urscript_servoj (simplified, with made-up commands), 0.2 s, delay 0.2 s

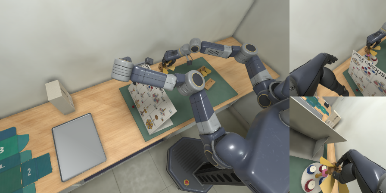R joints 24 94 -90 64 97 -47 -17, 660 -38 223, 20 1 -98, 58 80 13, 8, tips 15 31 124, 15 65 126, 6 44 74, -10 40 66, -21 39 60. L joints -9 111 75 59 -55 -107 -57, 602 290 418, 2 -23 -97, -93 35 -10, 96, tips 15 12 123, 21 -106 124, 4 -106 125, -13 -107 122, -28 -104 102. Torso joints 566. Base. Camera 198 537 981, 39 -33 -86, -60 -80 4
right: servoj([0.4186, 1.6410, -1.5708, 1.1239, 1.6889, -0.8141, -0.3018])
right: rq_move(233)
right: set_thumb([0.015, 0.031, 0.124])
right: set_index([0.015, 0.065, 0.126])
right: set_middle([0.006, 0.044, 0.074])
right: set_ring([-0.010, 0.040, 0.066])
right: set_little([-0.021, 0.039, 0.060])
left: servoj([-0.1491, 1.9455, 1.3065, 1.0381, -0.9610, -1.8634, -0.9875])
left: rq_move(0)
left: set_thumb([0.015, 0.012, 0.123])
left: set_index([0.021, -0.106, 0.124])
left: set_middle([0.004, -0.106, 0.125])
left: set_ring([-0.013, -0.107, 0.122])
left: set_little([-0.028, -0.104, 0.102])
set_torso([0.566])
set_base([0.000, 0.000, 0.0000])

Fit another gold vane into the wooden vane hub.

right: servoj([0.5184, 1.6511, -1.5215, 1.1874, 1.7374, -0.8646, -0.4083])
right: rq_move(234)
right: set_index([0.015, 0.064, 0.125])
right: set_ring([-0.010, 0.040, 0.065])
left: servoj([-0.1513, 1.9454, 1.3055, 1.0424, -0.9615, -1.8647, -0.9894])
set_base([0.000, 0.000, 0.0001])
